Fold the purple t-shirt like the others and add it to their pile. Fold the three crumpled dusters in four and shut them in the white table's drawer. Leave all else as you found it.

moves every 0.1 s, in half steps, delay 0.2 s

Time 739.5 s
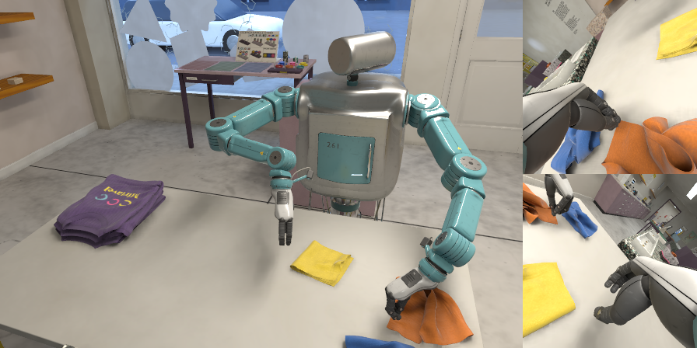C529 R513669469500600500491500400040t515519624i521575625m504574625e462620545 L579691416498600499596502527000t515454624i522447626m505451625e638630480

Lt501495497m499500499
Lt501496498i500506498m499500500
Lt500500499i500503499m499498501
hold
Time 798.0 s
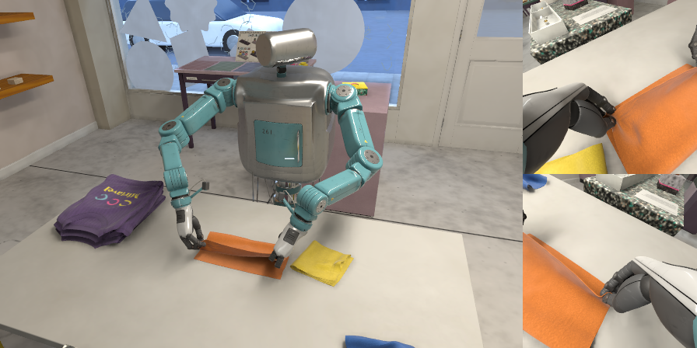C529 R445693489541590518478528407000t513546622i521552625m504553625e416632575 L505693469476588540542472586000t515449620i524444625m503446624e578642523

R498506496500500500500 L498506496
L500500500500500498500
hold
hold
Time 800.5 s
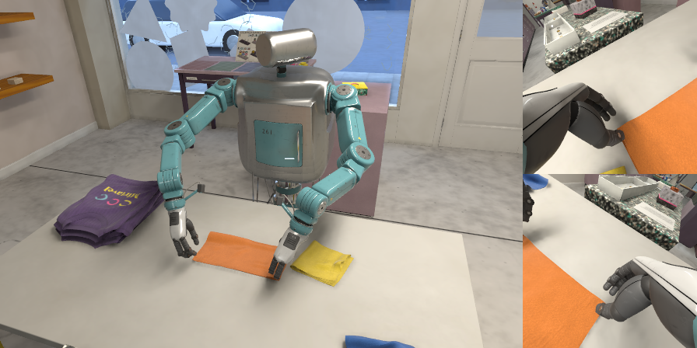C529 R440686482529595512484517403028t515526625i521568626m504568625e417628572 L507686457478594527538483591032t515476624i521430625m504429626e576637521

R500480514488478514500 L536468493484496493500
R504486514492474510500 L542468491490498490500i500499500
R502490514494472510500 L548468490492500490500t500501500
R504492514496472508500 L550468490492500490500m500499500
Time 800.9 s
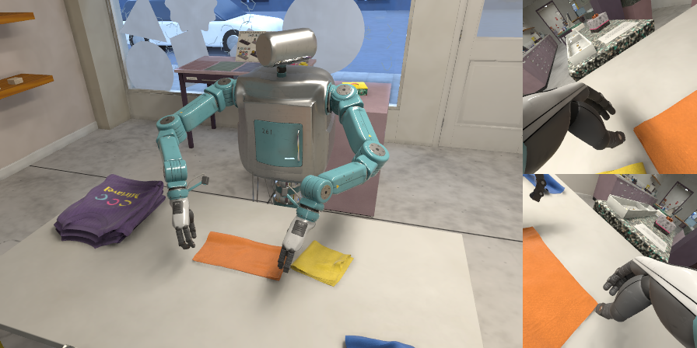C529 R439682485517598505495506400028t515526625i521568626m504568625e412626576 L513680455481597514534494594036t515479624i521427625m504427626e584635521

R503494516496472508500 L550468490492500488500
R503494516496470508500m500499500 L550470492492500488500t500501500i500499500
R503494516496472508500 L552470492492500488500
R503492516494472508500 L552470490494500490500t500501500m500499500
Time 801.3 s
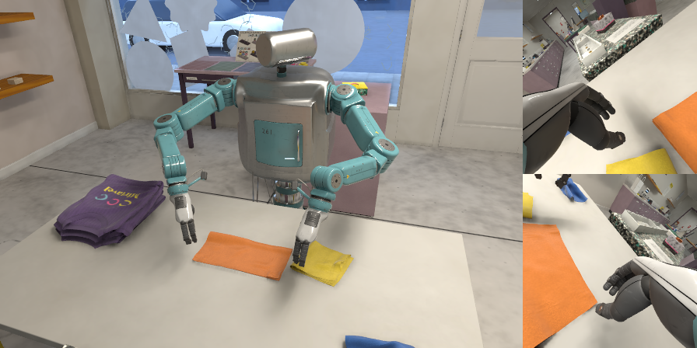C529 R440680488509600504516502401028t515526625i521568626m504568625e409626578 L524673453489599507534497594038t515479624i521427625m504427626e591632521

R505492516494472508500t500501500 L550470490494500490500
R504494514496474508500 L546472492492500490500
R502496508498482504500 L530482495
L510494498498500496500
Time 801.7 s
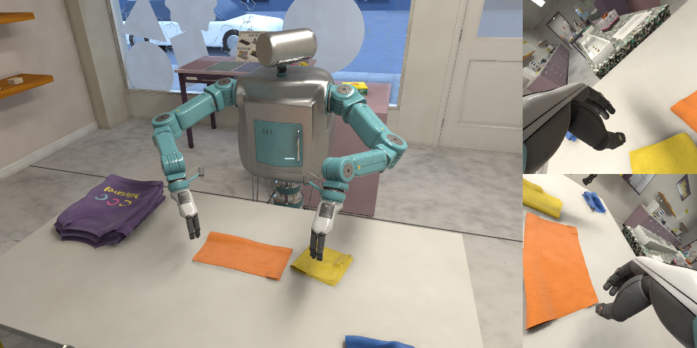C529 R440679491502600500538500408027t515526625i521568626m504567625e407626581 L536666450498600501533500594039t515480624i521426625m504426626e599628522

R500502500500500500500
hold
hold
R504506504500488500500
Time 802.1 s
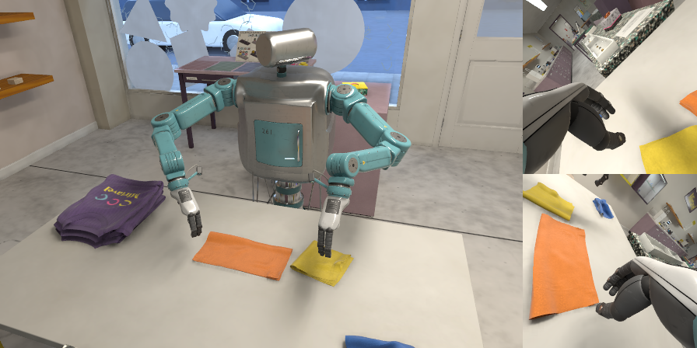C529 R440678492500600500543500410026t515526625i521568626m504567625e406626581 L539664450500600500533500594040t515480624i521426625m504425626e600627522

R508514506500474500500 L500500500
R512518506500470498500e508508494
R512516506498470498500e508508494
R512516508498470498500
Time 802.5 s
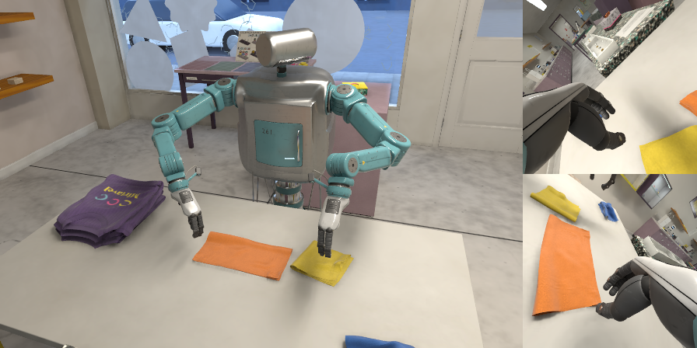C529 R442680493500600500554499416026t515526625i521568626m504567625e407627581 L539664450500600500533500594040t515480624i521426625m504425626e600628522

R512518508498470500500
R512518508500470500500
R512518508500470498500
R512518506498470498500
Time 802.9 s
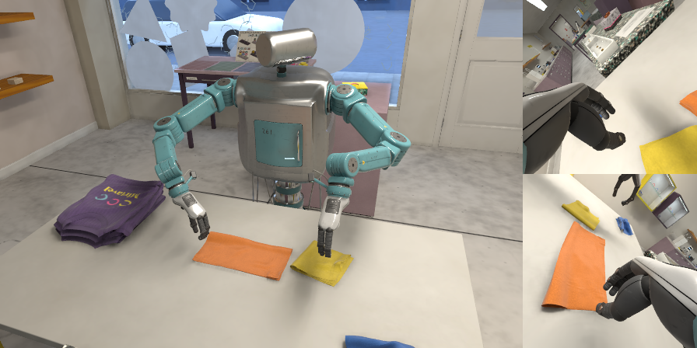C529 R444683494501600498569498428026t515526625i521568626m504567625e409629580 L539664450500600499533500594040t515480624i521426625m504425626e600627522

R512518506498470500500t500499500m500501500
R512518506500470500500
R510520508500470498500
R508522506500476500500
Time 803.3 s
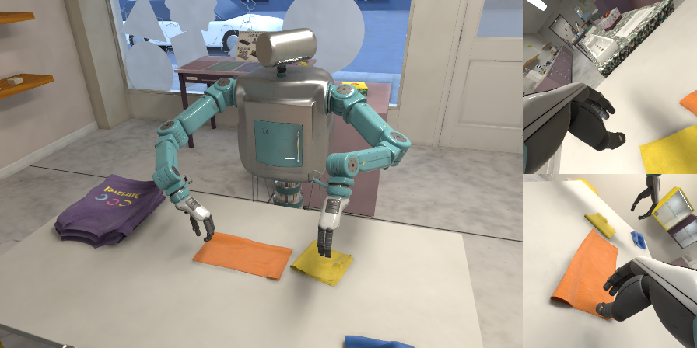C529 R447688496503600498585497447027t515526625i521568626m504568625e415633576 L539664450500600500533500594040t515480624i521426625m504425626e600627522

R506526504500482500500
R506528504500486500500
R506528504500488500500
R502524502500492502500
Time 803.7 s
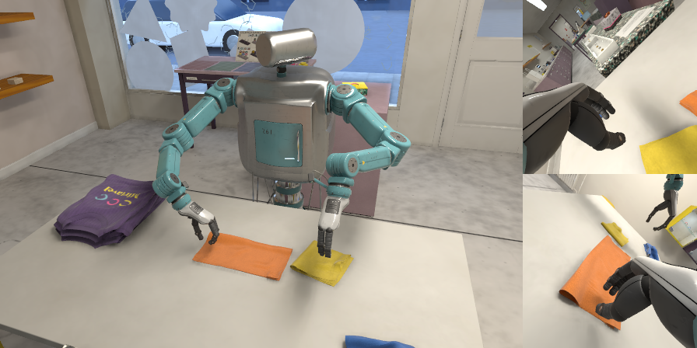C529 R449693497504600499593496462028t515526625i521568626m504568625e420635573 L539664450500600500533500594040t515480624i521426625m504425626e600627522

R502518502
R500516500
R500516500
hold
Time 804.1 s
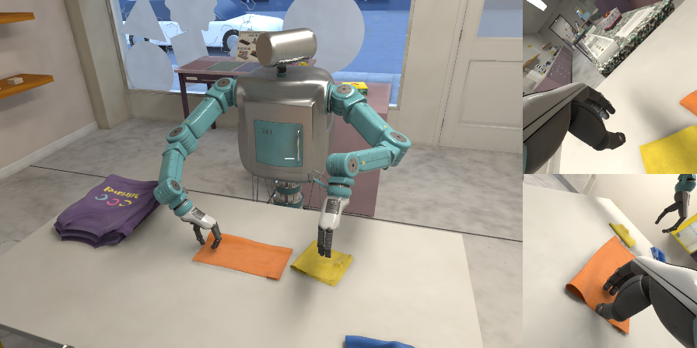C529 R449697498503600499594497467028t515526625i521568626m504568625e422636572 L539664450500600500533500594040t515480624i521426625m504425626e600627522

hold
hold
R500508500500500498500t500503500i500497500m500499500
R502506500t501510498i499493498m500497499
R504506500t501520494i499487496m500494498
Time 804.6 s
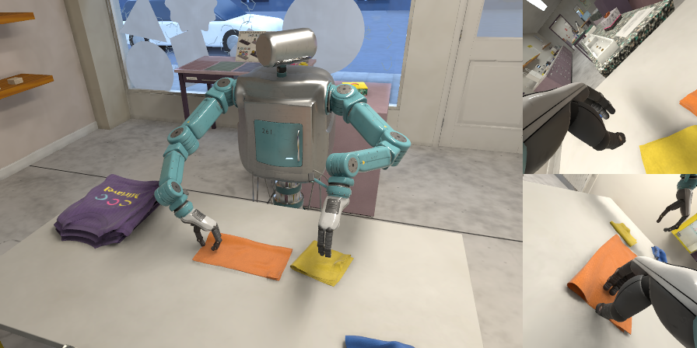C529 R449698498503600499594497467028t515526624i521568626m504568625e423637572 L539664450500600499533500594040t515480624i521426625m504425626e600627522

R504506500t503528490i499483494m500490497
R504504500t503525489i499484494m500491497
Rt502517492i500488495m500493497
R502502498500500498500t502512495i500488496m500496499
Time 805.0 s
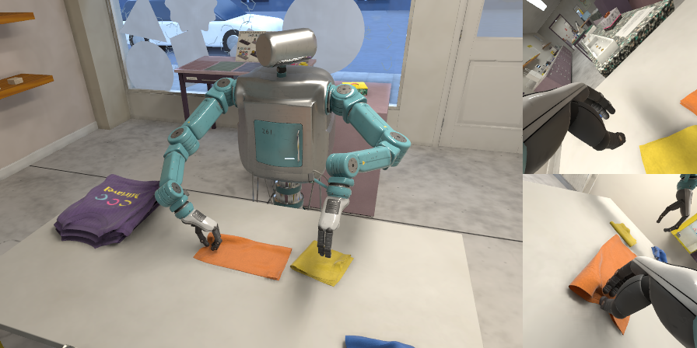C529 R450699498503600499594496467002t516543620i520556622m504562623e423637572 L539664450500600500533500594040t515480624i521426625m504425626e600628522

R502502498t502509497i500490497m500496499
R504502500t502508497
R504500500t502508497m500496499
R504500498498500498500t502506498i499490497m500497500
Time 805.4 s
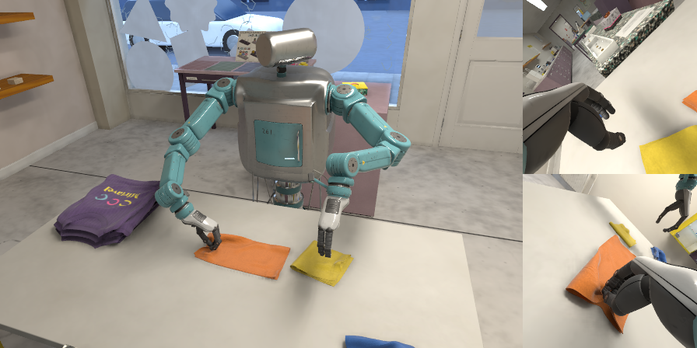C529 R450699497505600499594495467000t516549618i521555623m504557622e424637572 L539664450500600500533500594040t515480624i521426625m504425626e600627522

Rt502508497i499489496m500496500
Rt502511496i499488495m500496499
R502500498500500498500t503515494i499485494m501495498
R504500498t503516493m501495498
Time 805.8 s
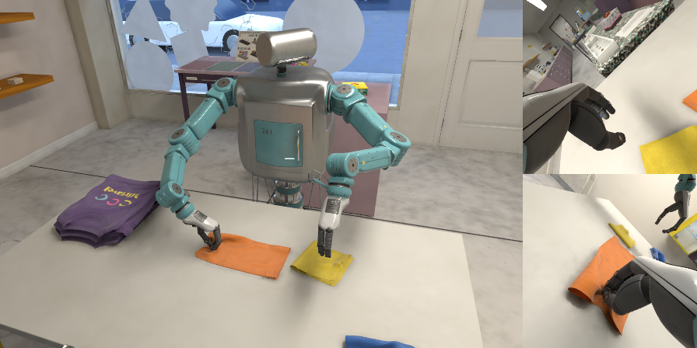C529 R451699497506600498594494467000t515548619i521554624m504555623e424637572 L539664450500600500533500594040t515480624i521426625m504425626e600627522

R504500498500500498500t504517491i498483492m501493497
R504502500t504519490i498481491m500492497
R504502500498500498500t504520489i499481491
hold
